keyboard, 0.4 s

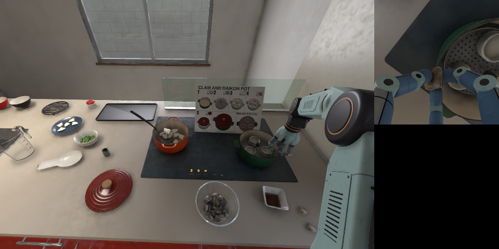R 440 592 472, 0 100 -2, -20 2 98, 18, tips 0 -16 146, 15 8 146, -16 8 146. Base. Camera 719, 0 66 75, 100 0 0

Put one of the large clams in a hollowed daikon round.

> a32 w92 q1 x15 index -2 -1 0
